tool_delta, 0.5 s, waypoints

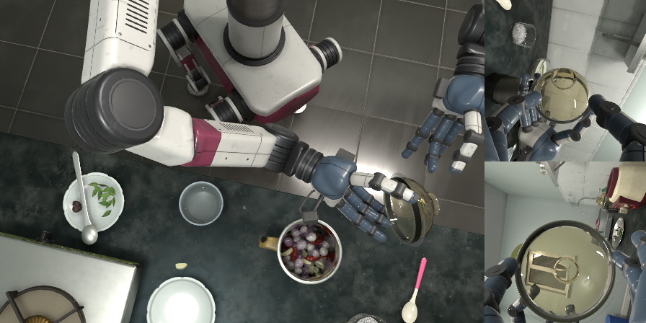R 257 697 76, 84 -18 -51, 6 97 -25, 104, tips 0 -63 145, 23 78 145, 0 58 147, -23 77 145. L 337 677 150, -30 22 -93, 6 -97 -25, 52, tips 0 35 145, 23 -101 131, 0 -34 147, -23 -101 131. Camera 947, 0 98 22, 100 0 0

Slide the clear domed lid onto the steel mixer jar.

R500500500500500500485t500519502i500501500m500471500 L498500564500501500499t500500500i500498498m500500500r500498498
